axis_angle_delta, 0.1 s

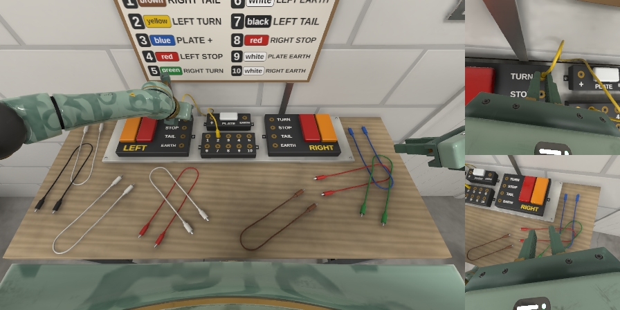R 386 -402 210, 56 25 -79, 42 -91 1, 26. L 613 171 72, 55 -9 -83, -17 -99 -1, 11. Base. Head 0 57. Camera 107 0 606, 54 0 -84, 0 -100 0

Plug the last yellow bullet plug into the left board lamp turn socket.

right position: 0.0 0.0 0.0
left position: 0.0 0.0 -1.1; rotation: 0.70 -0.72 0.01 0.1; gripper: 0.0
base: 0.0 0.0 0.0
